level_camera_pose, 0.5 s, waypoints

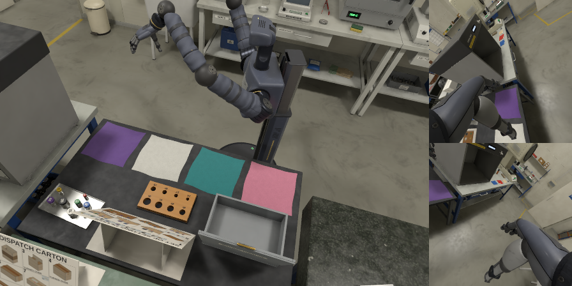R -109 650 1567, 0 100 0, -100 0 -2, 96, tips 15 -12 123, 21 106 124, 4 106 125, -13 107 122, -28 104 102. L -270 738 1157, 0 100 0, 100 0 2, 96, tips 15 12 123, 21 -106 124, 4 -106 125, -13 -107 122, -28 -104 102. Base. Camera 2005, 5 77 63, 100 -6 0
R473662642500600500400500498096t500500500i500500500m500500500r500500500l500500500 L433684539500600500600500502096t500500500i500500500m500500500r500500500l500500500 B500500500

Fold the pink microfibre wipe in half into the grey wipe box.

R473663641500600500400500498096 B500500658
